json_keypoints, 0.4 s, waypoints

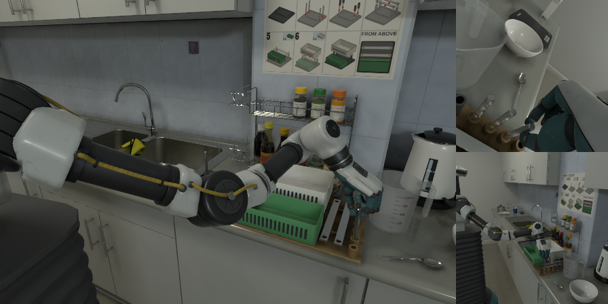R 435 -697 964, 0 -3 -100, -17 -99 3, 2, tips 15 33 125, 16 55 126, 6 44 74, -10 40 66, -21 39 60. Base. Camera -233 -574 1376, 88 29 -38, 31 -95 -1
{"arm": {"points": [435.0, -693.2, 1084.1, 436.3, -686.5, 963.8, 432.7, -708.0, 964.6], "thumb": [15.0, 32.8, 124.8], "index": [16.0, 55.5, 125.9], "middle": [6.5, 43.8, 74.0], "ring": [-9.9, 40.3, 65.8], "little": [-21.5, 39.1, 59.7]}, "base": [0.0, 0.0, 0.000]}

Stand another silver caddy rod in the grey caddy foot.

{"arm": {"points": [435.8, -692.6, 1109.7, 437.0, -686.8, 989.4, 433.6, -706.5, 990.1], "thumb": [16.0, 43.7, 121.0], "index": [18.2, 44.1, 122.6], "middle": [6.5, 43.9, 68.7], "ring": [-9.9, 40.2, 60.6], "little": [-20.0, 39.2, 54.4]}}
